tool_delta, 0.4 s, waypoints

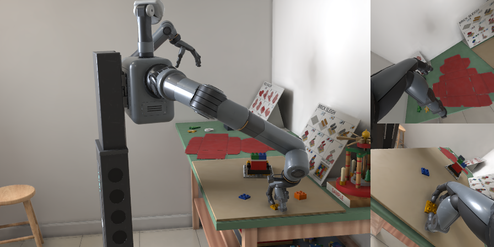R 304 620 1456, -1 100 4, -20 -4 98, 15, tips 17 24 107, 26 66 109, 6 44 69, -13 40 62. L 9 182 2345, 0 100 0, -96 0 -27, 96, tips 17 13 122, 29 -106 123, 6 -107 125, -18 -107 121. Base. Camera 629, -1 21 98, 100 3 0

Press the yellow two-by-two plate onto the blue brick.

R500501492500500500497t500500500i500497499m500500500r500501499 L500500500 B500500500
